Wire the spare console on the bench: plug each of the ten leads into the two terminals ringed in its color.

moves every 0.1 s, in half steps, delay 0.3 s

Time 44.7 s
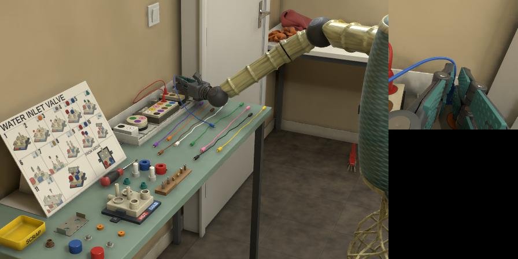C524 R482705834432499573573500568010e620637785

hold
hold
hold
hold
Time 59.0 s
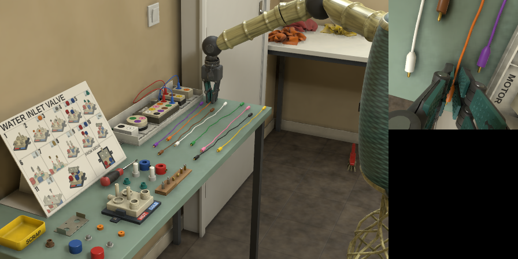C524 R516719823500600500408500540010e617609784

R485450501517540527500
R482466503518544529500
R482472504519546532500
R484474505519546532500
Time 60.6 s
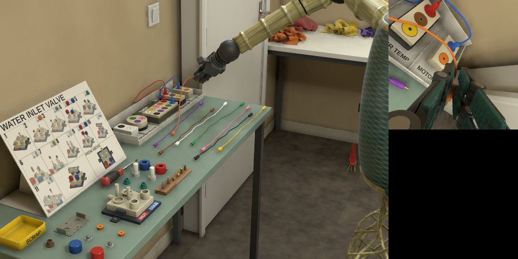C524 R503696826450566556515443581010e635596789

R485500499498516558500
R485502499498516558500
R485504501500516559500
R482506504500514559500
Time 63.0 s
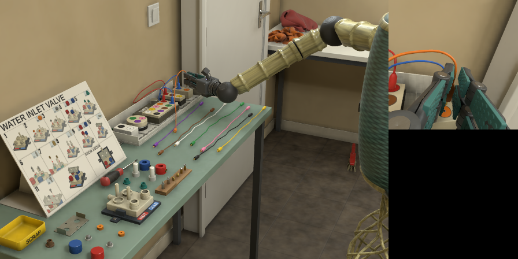C524 R491699830432499573573500568010e634637790

R501514496498500499500
R501516496
R501526496497500497500
R501532496496500494500
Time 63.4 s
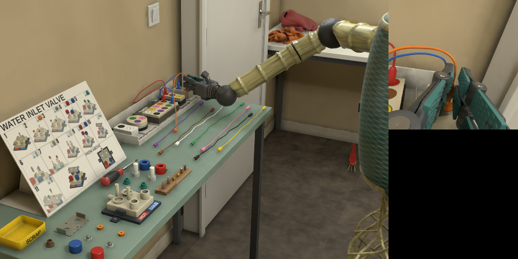C524 R490703830432499574574500568010e632639789

R501530496
R501520496495498496500
R501512498496498499500
R501502498498500499500
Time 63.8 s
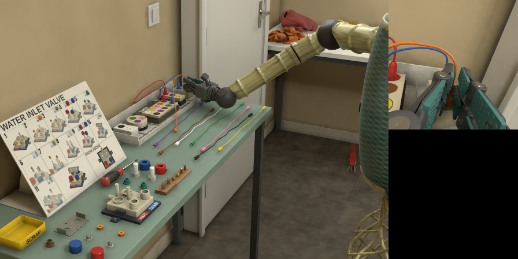C524 R490705830433500574574500567010e631640788

R501500498
hold
R501498498500498500500
hold
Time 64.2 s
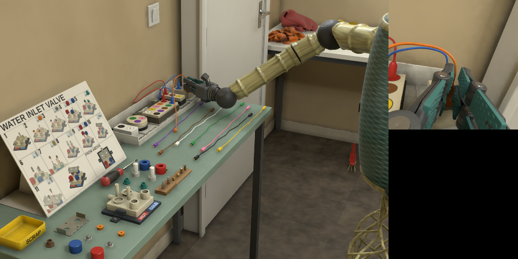C524 R491705830432499574574501568010e631640788

hold
R501498498500500500510
hold
hold
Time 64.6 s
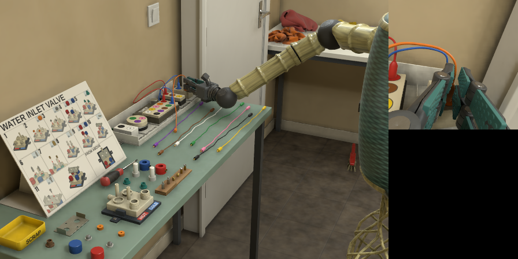C524 R491705830432499573573501568010e631640788

hold
hold
hold
R519494475498502499500
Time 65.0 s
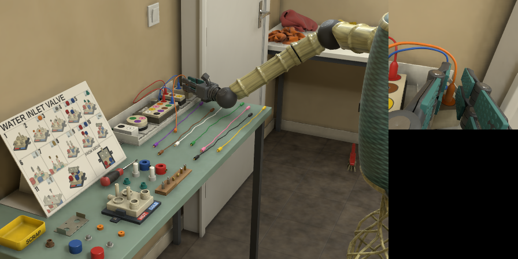C524 R491705830432499573573501568020e631640788

R535490452494504498500
R526486435482510490500
R505488428468516481500
R485492424460520474500
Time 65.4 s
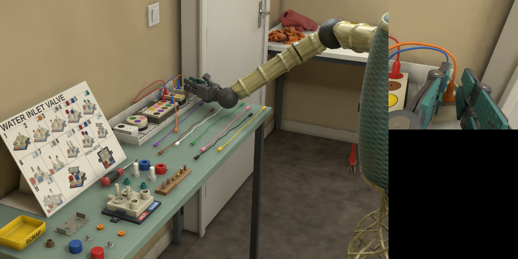C524 R493705827433501574574501567020e633639789

R480494426456522473500
R480494428454522472500
R480494428454522472500
R478496427452524474500e442480479
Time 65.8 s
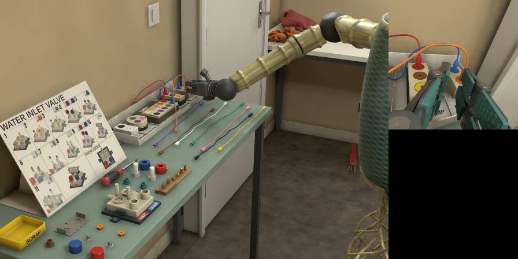C524 R494703812443527578582505558020e633633790

R476498425451524475500e440490476
R476498420451524477500e437494473
R478500421452524480500
R476502420451524484500
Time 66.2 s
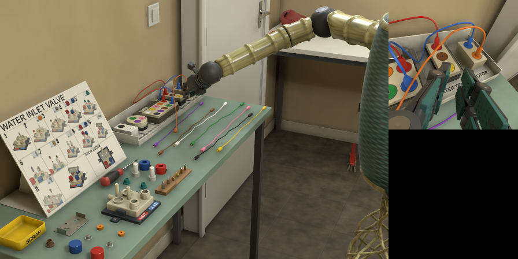C524 R490702798464561570591505541020e623627787

R476506418450526486500
R475510416449526487500
R475512416451526490500
R476514418450526492500
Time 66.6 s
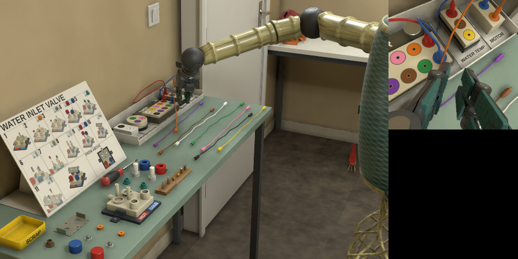C524 R485702781485586548597504523020e610627781

R477518423452526493500e467540472
R480524439463520496500
R489530458475512498500
R495522477487506500500
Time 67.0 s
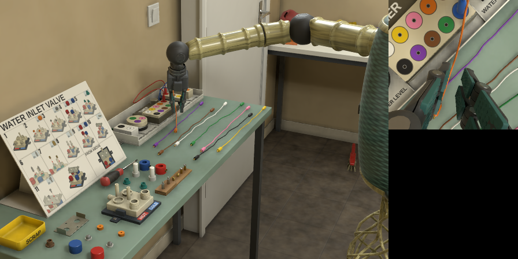C524 R481704765497598520600502505020e600631775

hold
hold
hold
R508518482
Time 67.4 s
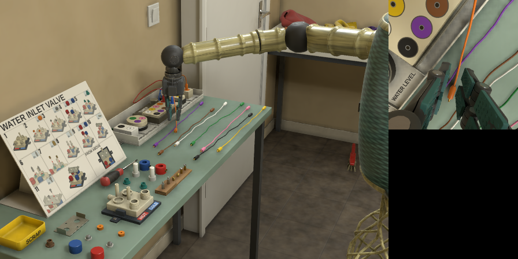C524 R478710756500600500600500494020e597638771

R514538465
R512544470501498498500
R504534489
R501520498
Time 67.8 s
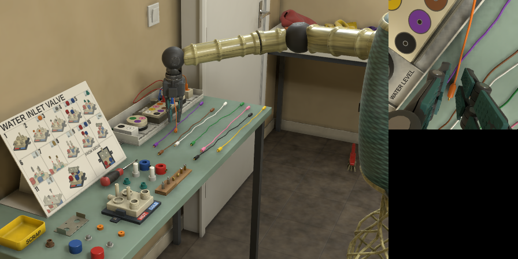C524 R479712753500600500600500495020e597638771

hold
hold
hold
R500500500502500501480
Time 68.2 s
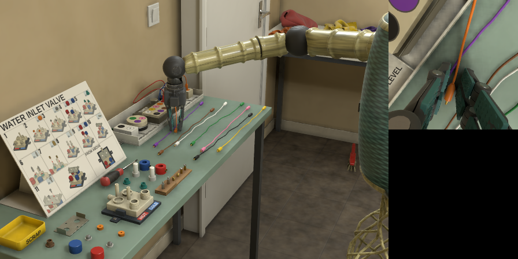C524 R480718751501600500600499495020e597641771

hold
hold
hold
R500494500
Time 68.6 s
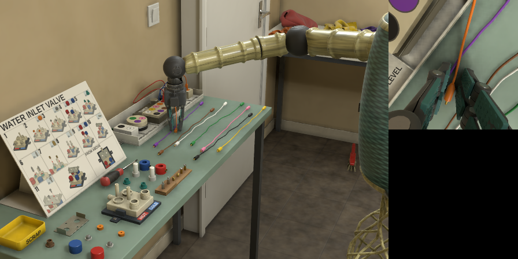C524 R480718751500600500600500495015e597641771

R499468502500498500500
R498440512504494499500
R492436537516482501500
R488450561528468503500e501466504
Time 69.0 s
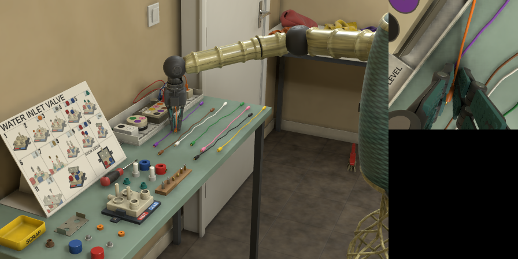C524 R480718751501600500600499496011e597641771

R486462575535462503500
R484470579539460504500
R485470577540460505500
R486470575540460505500
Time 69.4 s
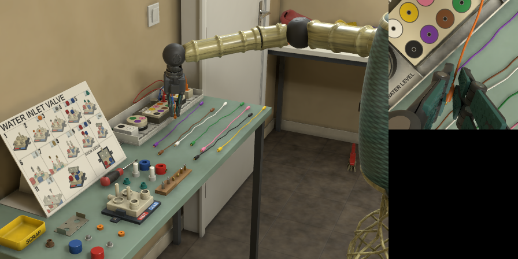C524 R478705761498599514599501512011e597634772

R483470570542462507500
R484474562542466512500
R483474551545470517500
R485478539546474521500
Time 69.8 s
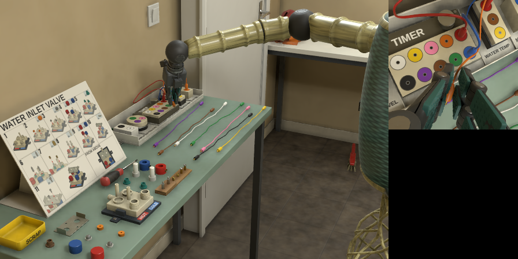C524 R475699777486591540592496540011e599627774

R485480527546478526500
R485482512547482530500
R486484498544488533500e513524506
R489488490542492537500
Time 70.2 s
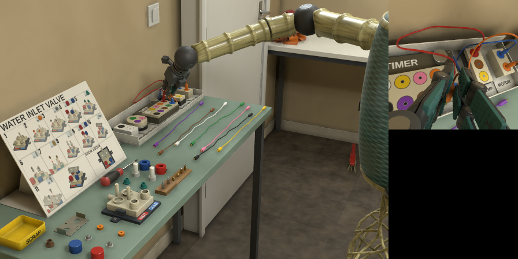C524 R471694788465571562582491556011e604623777

R487494487541494541500
R488502485539492540500
R484516491536492539500
R484532497530494535500
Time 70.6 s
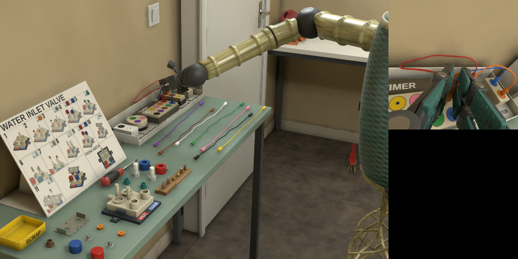C524 R468691788446537576579493560011e607626779

R487540502520494523500
R491538508509496511500
R496522505503498505500
hold
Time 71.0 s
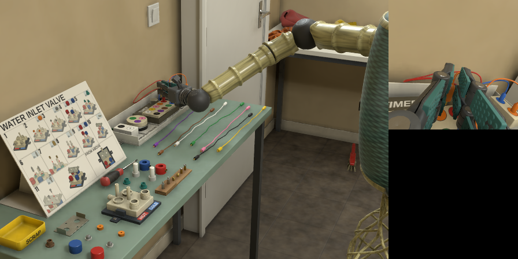C524 R465695787437504578578499563011e604636776

hold
hold
R500508500
R498516499
R499518497
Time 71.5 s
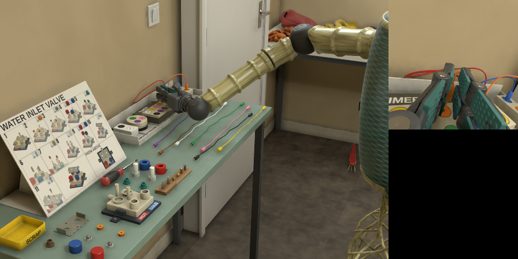C524 R464699788436500577577500564011e602641774

R500514500
R502514501498500499500
R501518498496500499500
R501526498497500497500
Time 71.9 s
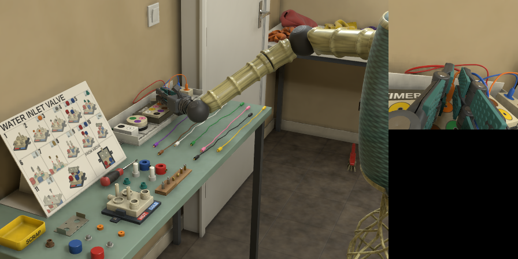C524 R464702788436500577577500564011e601642773

R501534498495500496500
R501530498
R501524498
R501514498499500497500
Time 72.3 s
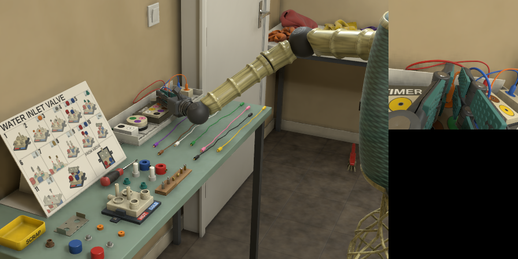C524 R464704788436500577577501564011e601644773

R500504500501500498500
R500502500
hold
hold
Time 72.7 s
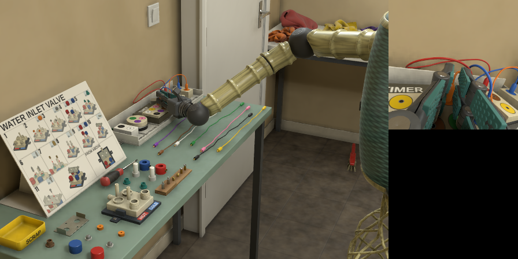C524 R464705788436500577577501564011e601644772

R498502499500500500510
R498502499500500500509
hold
hold
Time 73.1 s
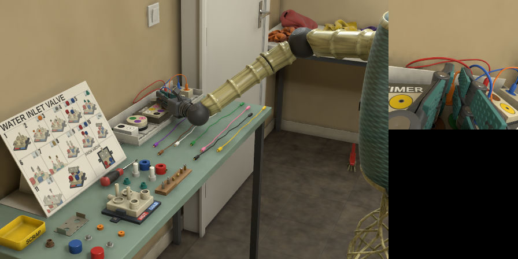C524 R464705788436500577577500564011e601644773

hold
hold
R501500498
hold
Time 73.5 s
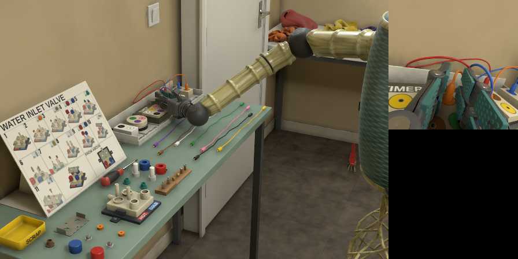C524 R464705788436500577577500564020e601644772

hold
R518482478498500499500
R534468454492504497500
R542466444477512488500
R538476441462518481500
R531486443453522476500
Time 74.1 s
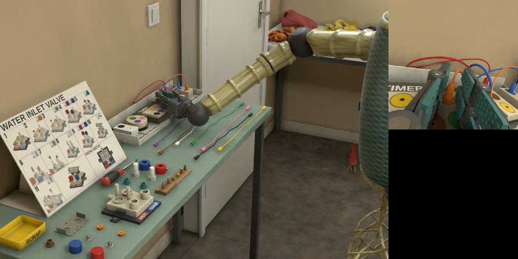C524 R464705787436500577577500564020e602643773

R528494446449524475500
R528492448449524475500
R528494446449524475500
R529496444449526477500e489500494
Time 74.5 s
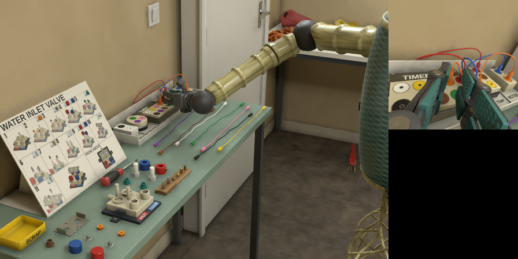C524 R474700774446527580584505554020e605637776

R531498443448528479500e486510491
R532502441449530481500
R532504441450532486500
R533508437451536488500
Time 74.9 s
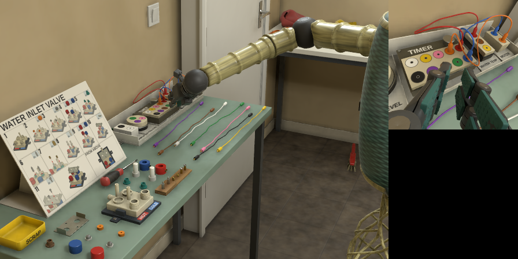C524 R480698763468563571593507536020e603635776

R534512435452538493500
R533516433453540497500
R535520433456544500500
R535522433458544501500
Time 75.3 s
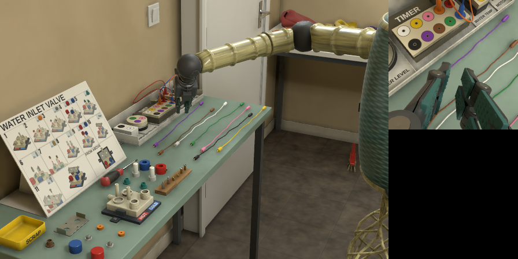C524 R486699752487585551599506515020e601639774

R532526435460542501500
R526530446465534503500e527552502
R519534460474524502500
R511524478485512501500
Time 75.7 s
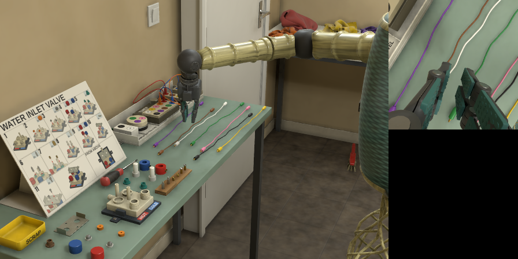C524 R493703738500597523599504484020e604646774

hold
hold
hold
R499522479
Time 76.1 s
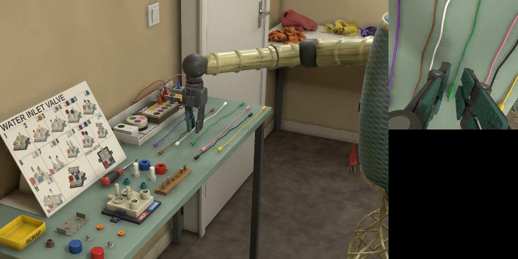C524 R498710727500600500593500462020e609655775

R498542461502500501500
R499548466502498501500
R498536487
R501522498
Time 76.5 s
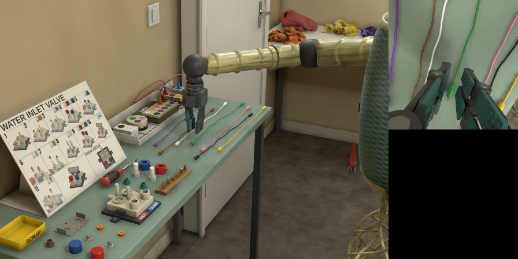C524 R499711726500600499593499462020e609656775

hold
hold
hold
hold
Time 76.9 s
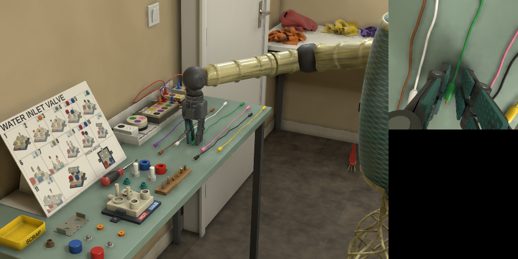C524 R498719721500600500593500463020e607659773

R500500500500500500480
hold
hold
hold
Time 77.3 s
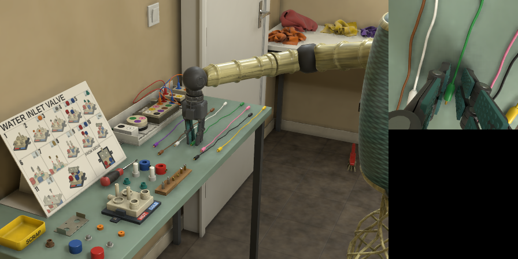C524 R498719721500600500593500463020e607659773

R499482497504500499500
R495450496509496499500e485478499
R485434493520490498500e465464491
R476442490537482495500e439456474
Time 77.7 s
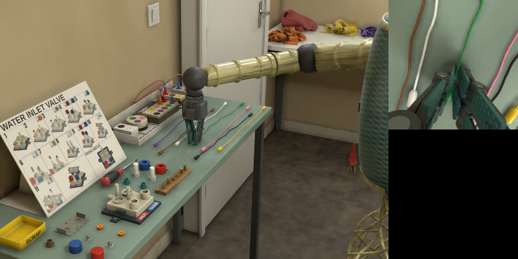C524 R498719721500600500593500463010e608659773

R466460487551476494500e421450459
R463470486555476493500
R464474488554476495500e421432453
R464474488554474495500e420396450
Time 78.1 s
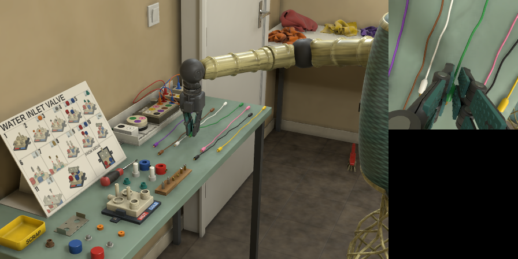C524 R496708720501599515595504470010e600652770

R462474494552472496500e426394448
R456474500551470498500
R452480512549468499500
R447484520547466503500
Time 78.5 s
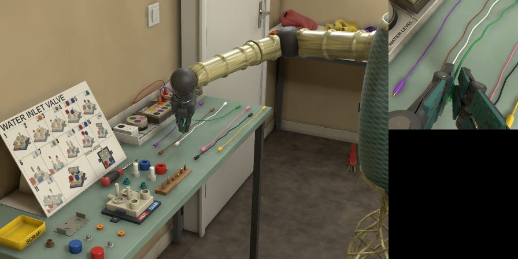C524 R488703718499585553599507491010e583637760

R441486531544462508500
R437488538543458510500
R433492550538456513500
R427496560534452513500
